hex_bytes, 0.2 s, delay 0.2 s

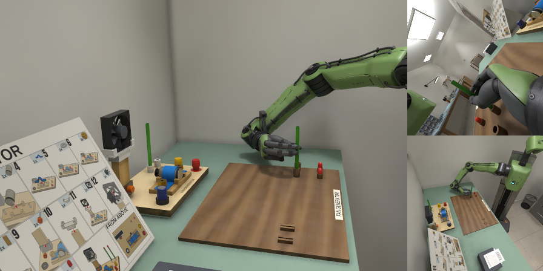R 252 335 1040, 80 -1 -60, -60 0 -80, 6, tips 15 37 124, 23 59 125, 6 58 125, -10 43 58. Base. Camera 428, -1 27 96, 100 3 0

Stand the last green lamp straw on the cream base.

82480780481D8007FFFFF80080E7F4800800800800800800800800800800800800
